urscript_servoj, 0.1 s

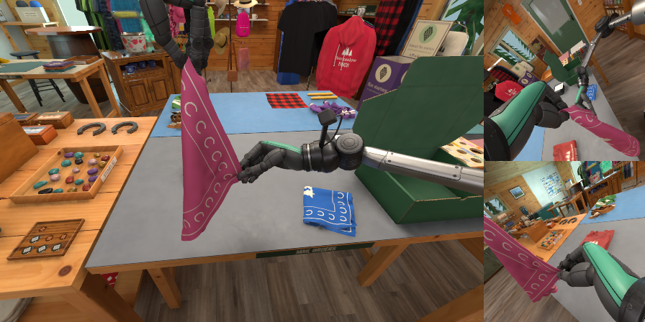R joints 85 63 -90 109 142 -26 8, 472 -45 221, -31 85 -43, 94 35 0, 0, tips 17 42 125, 23 52 126, 4 47 125, -13 47 122, -28 49 109. L joints 126 41 -90 89 135 -67 -28, 464 29 441, 4 -18 -98, -17 97 -18, 0, tips 11 -40 124, 17 -48 125, 3 -48 126, -12 -47 122, -28 -49 109. Torso joints 252. Base. Head -6 31. Camera 135 -9 518, 79 -8 -61, -10 -100 1
servoj([1.4838, 1.1034, -1.5704, 1.9085, 2.4749, -0.4534, 0.1459]) # right
rq_move(255) # right
set_thumb([0.017, 0.042, 0.125]) # right
set_index([0.023, 0.052, 0.126]) # right
set_middle([0.004, 0.047, 0.125]) # right
set_ring([-0.013, 0.047, 0.122]) # right
set_little([-0.028, 0.049, 0.109]) # right
servoj([2.2071, 0.7199, -1.5622, 1.5579, 2.3514, -1.1775, -0.4973]) # left
rq_move(255) # left
set_thumb([0.011, -0.040, 0.124]) # left
set_index([0.017, -0.048, 0.125]) # left
set_middle([0.003, -0.048, 0.126]) # left
set_ring([-0.012, -0.047, 0.122]) # left
set_little([-0.028, -0.049, 0.109]) # left
set_torso([0.252])
set_base([0.000, 0.000, 0.0000])
set_head([-0.0995, 0.5475])

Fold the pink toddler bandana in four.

servoj([1.4890, 1.1133, -1.5724, 1.9247, 2.4704, -0.4489, 0.1512]) # right
set_thumb([0.018, 0.064, 0.116]) # right
set_index([0.020, 0.038, 0.120]) # right
set_middle([0.004, 0.041, 0.123]) # right
servoj([2.2141, 0.7278, -1.5599, 1.5729, 2.3514, -1.1766, -0.4881]) # left
set_thumb([0.017, -0.061, 0.115]) # left
set_index([0.019, -0.036, 0.120]) # left
set_middle([0.004, -0.042, 0.123]) # left
set_base([0.001, 0.000, 0.0001])
set_head([-0.1020, 0.5498])
